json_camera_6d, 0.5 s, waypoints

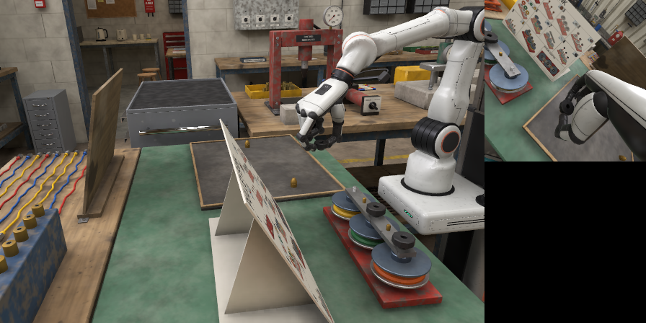R 219 -33 1064, 3 92 39, -89 20 -41, 19, tips 24 39 154, 25 94 156, 9 64 89, -15 61 79, -31 59 72. Base. Camera 501, -3 -93 -37
{"arm": {"position": [0.219, -0.033, 1.064], "rotation": [0.458, 0.333, -0.825, -0.889, 0.205, -0.411], "gripper": 0.019, "thumb": [0.024, 0.039, 0.154], "index": [0.025, 0.094, 0.156], "middle": [0.009, 0.064, 0.089], "ring": [-0.015, 0.061, 0.079], "little": [-0.031, 0.059, 0.072]}, "base": [0.000, 0.000, 0.000]}

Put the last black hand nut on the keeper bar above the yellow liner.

{"arm": {"position": [0.262, 0.015, 0.923], "rotation": [0.601, 0.288, -0.745, -0.798, 0.254, -0.546], "gripper": 0.003, "thumb": [0.026, 0.052, 0.150], "index": [0.026, 0.082, 0.151], "middle": [0.009, 0.064, 0.089], "ring": [-0.015, 0.062, 0.079], "little": [-0.031, 0.059, 0.072]}, "base": [0.000, 0.000, 0.000]}
